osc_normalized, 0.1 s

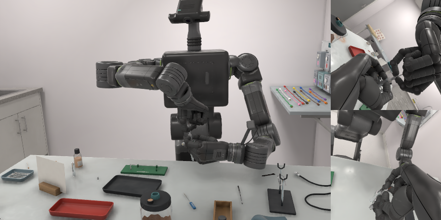R 437 -38 190, -3 1 -100, -79 61 3, 0, tips 17 37 106, 20 54 108, 6 45 63, -10 43 56, -22 42 51. L 433 -49 172, -67 -72 18, -73 68 0, 0, tips 18 -35 106, 19 -55 108, 7 -45 63, -10 -43 56, -22 -42 51. Base. Camera 1378 -68 502, -97 -5 -24, -4 100 -4

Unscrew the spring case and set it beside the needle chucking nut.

[0.000, 0.000, 0.000, 0.000, 0.002, 0.199, 0.99, 0.000, 0.000, 0.000, 0.000, 0.000, 0.000, 0.000, 0.000, 0.000, 0.000, 0.000, 0.000, 0.000, 0.000, 0.000, 0.000, 0.000, 0.000, 0.000, 0.000, 0.000, 1.00, 0.000, 0.000, 0.000, 0.000, 0.000, 0.000, 0.000, 0.000, 0.000, 0.000, 0.000, 0.000, 0.000, 0.000, 0.000, 0.000, 0.000, 0.000]
